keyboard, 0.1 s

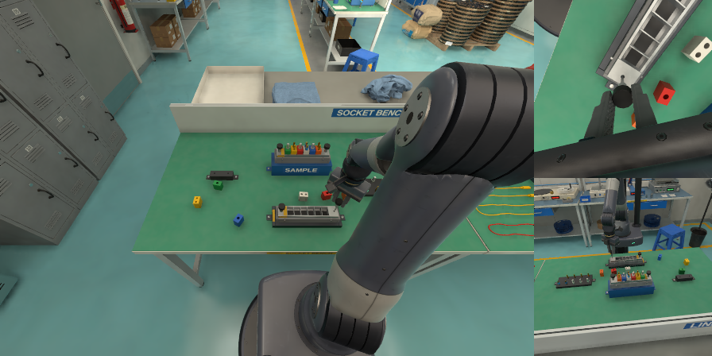R 248 591 368, 0 100 -1, -75 1 66, 23. Base. Head 0 52. Camera 713, 0 78 62, 100 0 0

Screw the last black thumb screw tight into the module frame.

> f4 x9
